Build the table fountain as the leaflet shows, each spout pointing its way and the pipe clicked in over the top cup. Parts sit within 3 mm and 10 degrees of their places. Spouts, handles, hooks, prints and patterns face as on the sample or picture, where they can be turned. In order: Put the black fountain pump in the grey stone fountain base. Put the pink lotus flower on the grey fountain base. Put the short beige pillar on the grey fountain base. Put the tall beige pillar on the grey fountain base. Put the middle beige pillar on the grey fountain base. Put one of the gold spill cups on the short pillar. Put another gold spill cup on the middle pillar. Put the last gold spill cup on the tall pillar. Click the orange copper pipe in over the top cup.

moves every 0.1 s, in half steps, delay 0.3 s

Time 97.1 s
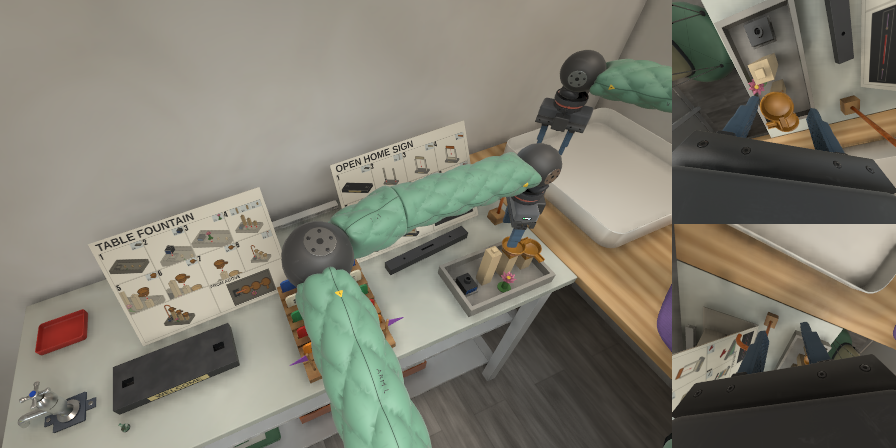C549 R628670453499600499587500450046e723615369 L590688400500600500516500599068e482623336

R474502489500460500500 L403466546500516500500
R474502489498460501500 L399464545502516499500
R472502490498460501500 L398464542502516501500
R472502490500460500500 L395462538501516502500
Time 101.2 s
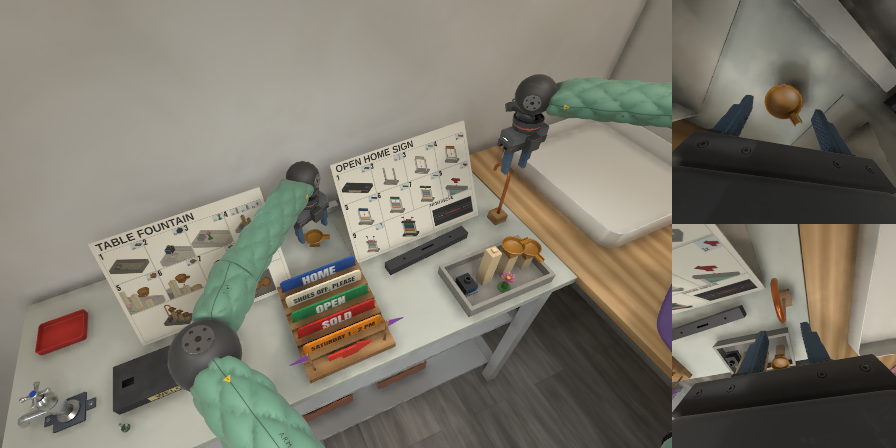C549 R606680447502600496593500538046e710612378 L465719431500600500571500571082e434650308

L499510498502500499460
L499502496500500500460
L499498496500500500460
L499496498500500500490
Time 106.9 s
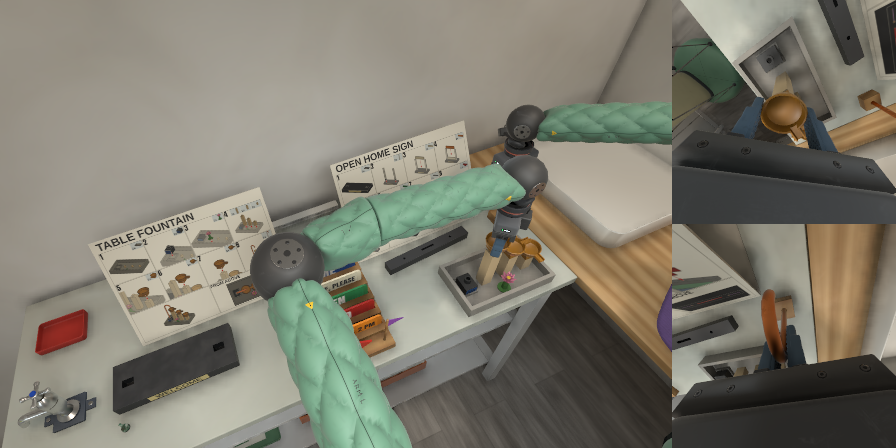C549 R606700448502600496593500538009e708614381 L582690390500600500539500592056e471623331

L499500498
hold
hold
L499502496500500500512
hold
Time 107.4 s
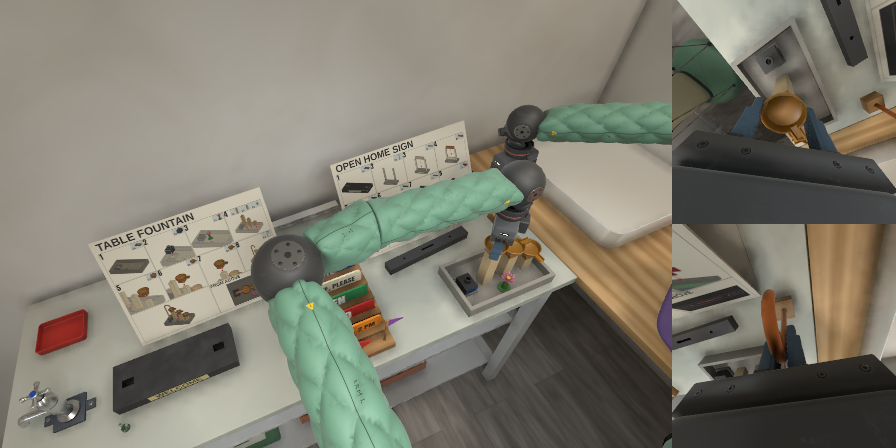C549 R606700447502600496593500538009e708614381 L582692390500600500539500592056e470624331

hold
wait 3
R499494496
R499484498
R499470498
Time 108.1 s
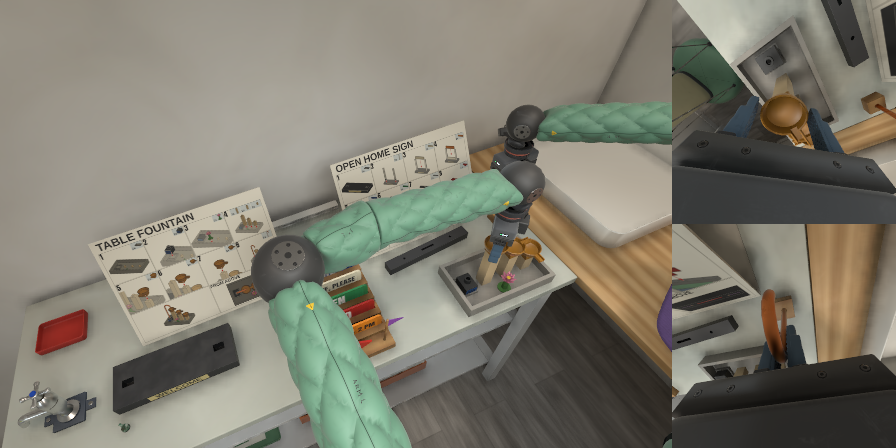C549 R606700448502600496593500538009e707614381 L582693390500600500539500592068e470625331

R499454498
R498440499502502499500 L499494498
R498420499502508499500e491484498 L499482498
R499406496500514500500 L499470496
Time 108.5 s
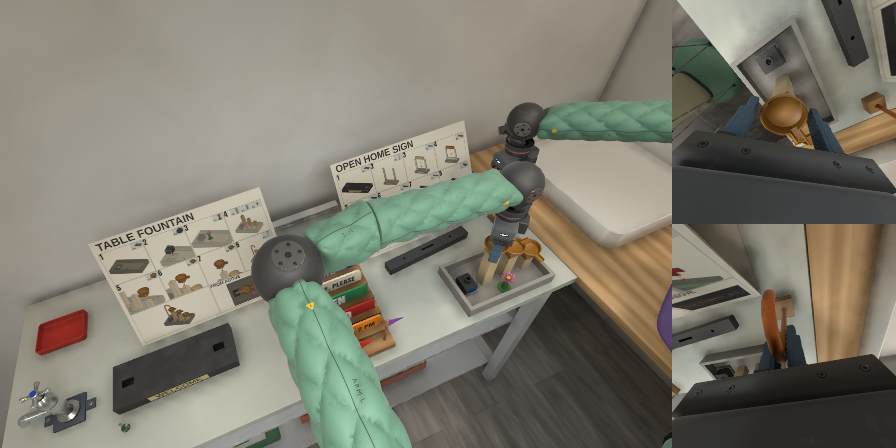C549 R606698448502600495593500538009e708613380 L582693390500600500539500592068e470625331

R498400494500524500500 L491454492
R494396487500534500500 L481444487
R482410470502538499500 L453446470
R470422450502538499500e488472495 L428456455e438484460
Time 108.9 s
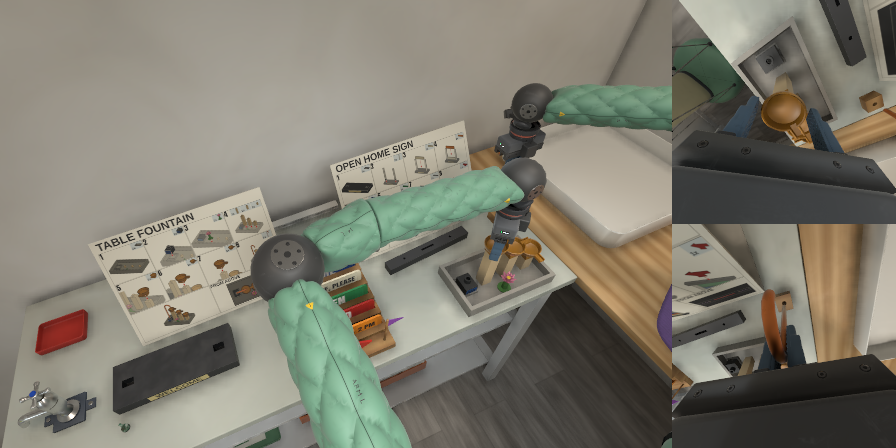C549 R606686448502600496594500534009e708609378 L582691390500600500539500592068e470624331

R461442433502538499500 L407468447e422490449
R455460422500540500500 L401474442e418496443
R454474418500540500500 L402482440e417504440
R452474416500540500500 L400484440e417504433
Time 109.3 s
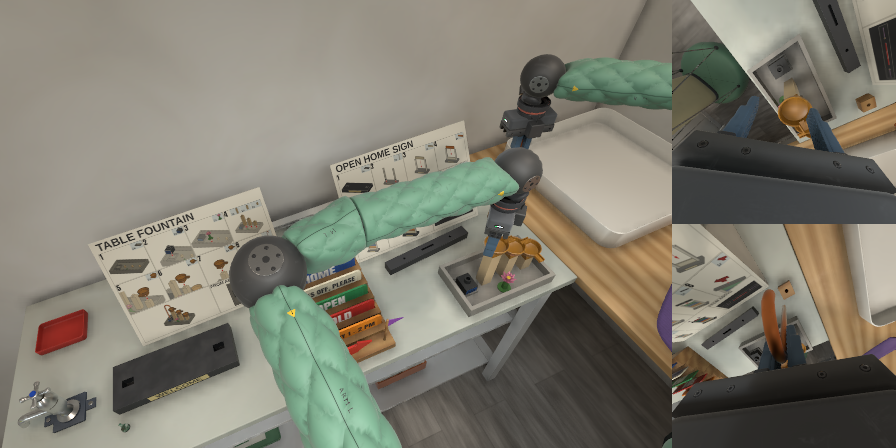C549 R603665443500600497600500508009e708601374 L573680385500600500539500592068e462618325

R454476416500540500500 L402486440
R453474414500540500500 L398486441
R454474416500538500500 L400488440
R452474416500538500500 L400490440e427512418
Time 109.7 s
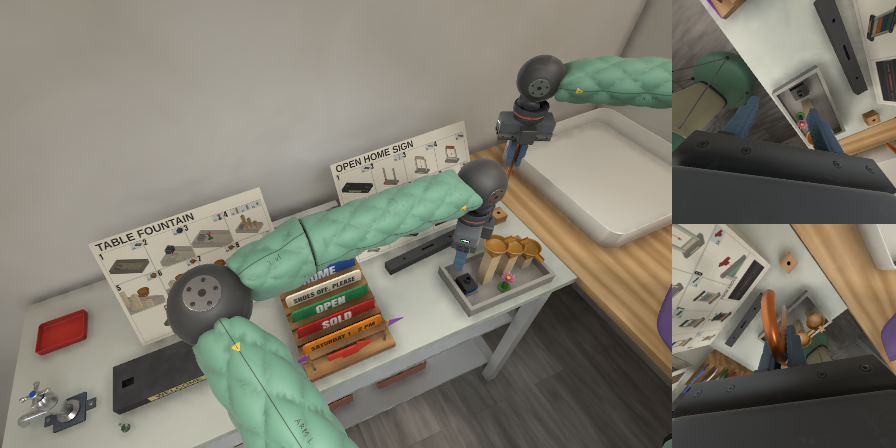C549 R593659427500600498598500480009e707595372 L553676374500600500539499592068e444617311

R452476416500540500500 L403490442e433510416
R452476416500540500500 L408490446e440512418
R454478416500540500500 L421490453
R454484418500538500500 L438492462
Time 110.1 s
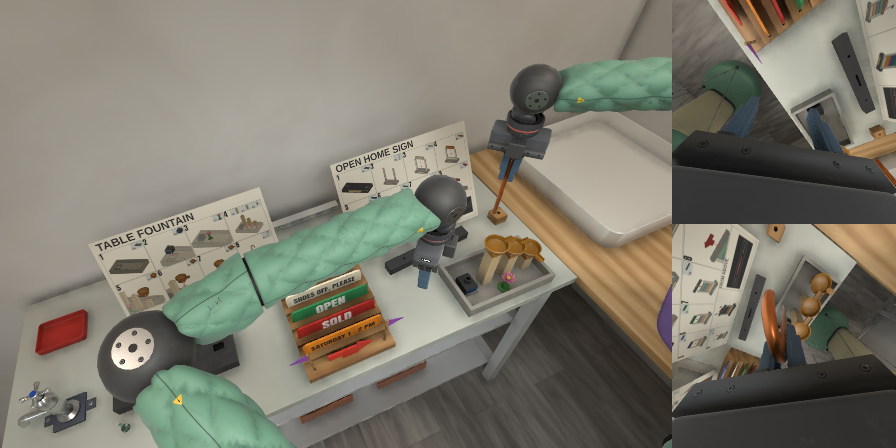C549 R585655412500600498590500457009e703587369 L535675363500600500539499592068e427618293

R459508427502538499500e454462499 L458492473
R467538439502538499500 L474496483
R480570462500538500500 L487498491
R490586482500538500500
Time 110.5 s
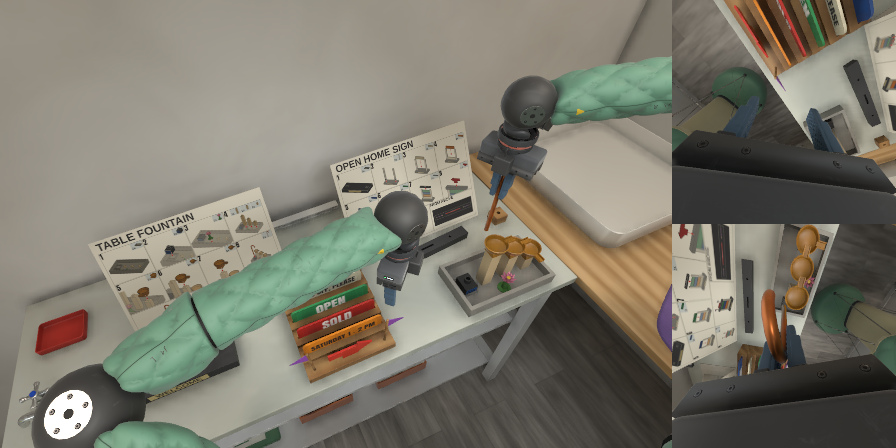C549 R574650393499600499572500431009e696576366 L516673353500600500539499592068e415620277

R499594496500536500500
R501594498500530500500
R501582496500518500500e467520535 L501496496
R499568496
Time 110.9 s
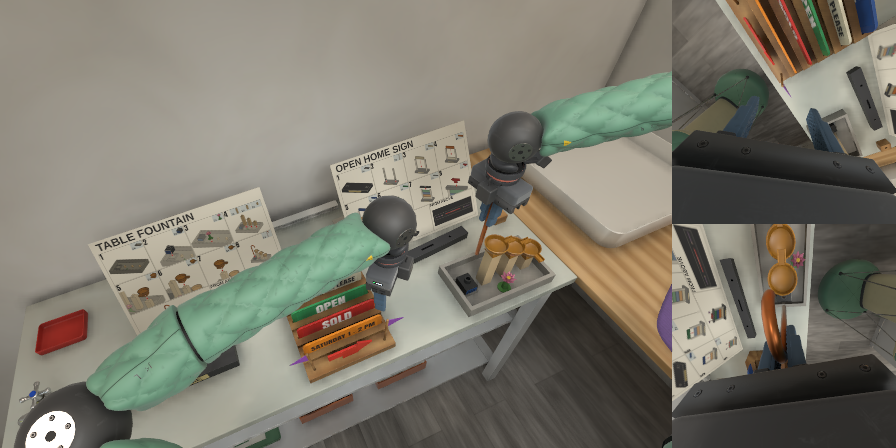C549 R569663385500600500550500414009e689572367 L512673351500600500539500592068e413620273

R499546496
R501528496
R499510496
hold
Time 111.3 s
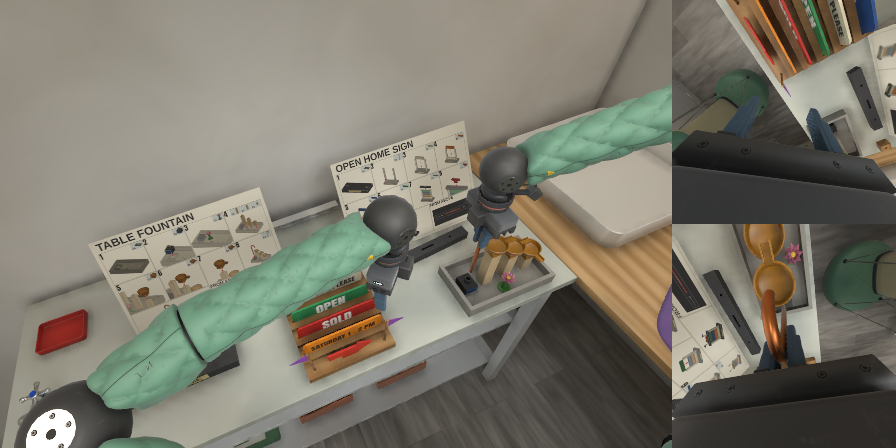C549 R569679385500600499537499407009e684575372 L512673351500600500539500592068e413620273

hold
hold
hold
hold
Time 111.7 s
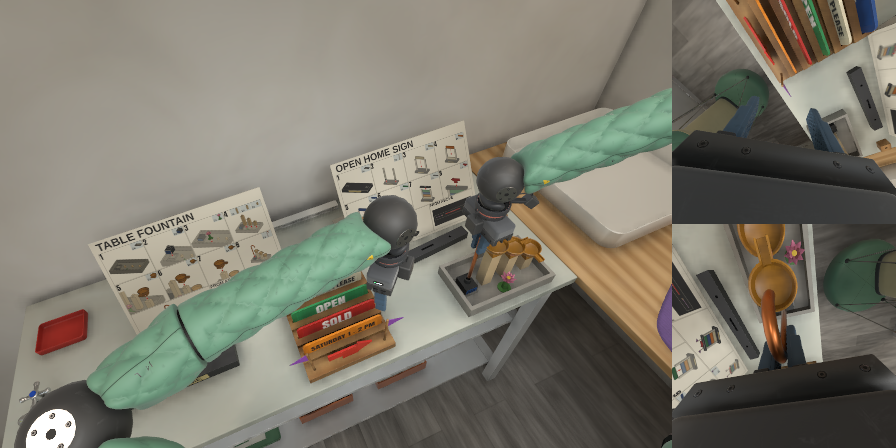C549 R569685385500600499537500407009e683575373 L512673351500600500539500592068e413620273

hold
R499500498
R499506498
R499512498500502500500
R499514498
R499512498e491518517
R499508496e496526522
